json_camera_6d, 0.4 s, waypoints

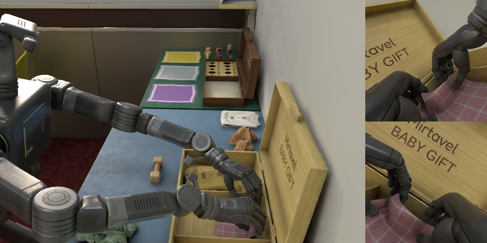R 189 283 978, 49 71 51, 87 -43 -23, 19, tips 15 31 125, 21 65 125, 4 64 125, -13 61 122, -28 63 110. L 187 238 1051, 33 94 -5, -62 25 75, 29, tips 15 -24 124, 21 -69 126, 4 -69 125, -13 -70 122, -28 -71 109. Base. Camera 1561, -1 -88 -47
{"right": {"position": [0.189, 0.283, 0.978], "rotation": [-0.055, -0.559, 0.828, 0.872, -0.431, -0.233], "gripper": 0.019, "thumb": [0.015, 0.031, 0.125], "index": [0.021, 0.065, 0.125], "middle": [0.004, 0.064, 0.125], "ring": [-0.013, 0.061, 0.122], "little": [-0.028, 0.063, 0.110]}, "left": {"position": [0.187, 0.238, 1.051], "rotation": [-0.714, 0.219, -0.665, -0.616, 0.252, 0.746], "gripper": 0.029, "thumb": [0.015, -0.024, 0.124], "index": [0.021, -0.069, 0.126], "middle": [0.004, -0.069, 0.125], "ring": [-0.013, -0.070, 0.122], "little": [-0.028, -0.071, 0.109]}, "base": [0.000, 0.000, 0.000]}

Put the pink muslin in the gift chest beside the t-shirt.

{"right": {"position": [0.172, 0.220, 0.946], "rotation": [-0.050, -0.551, 0.833, 0.887, -0.408, -0.216], "gripper": 0.031, "thumb": [0.015, 0.024, 0.124], "index": [0.021, 0.070, 0.125], "middle": [0.004, 0.070, 0.125], "ring": [-0.013, 0.070, 0.122], "little": [-0.028, 0.073, 0.110]}, "left": {"position": [0.171, 0.166, 1.037], "rotation": [-0.708, 0.226, -0.669, -0.626, 0.237, 0.743], "gripper": 0.031, "thumb": [0.015, -0.023, 0.124], "index": [0.021, -0.070, 0.126], "middle": [0.004, -0.069, 0.125], "ring": [-0.013, -0.071, 0.122], "little": [-0.028, -0.072, 0.109]}, "base": [0.000, 0.000, 0.000]}
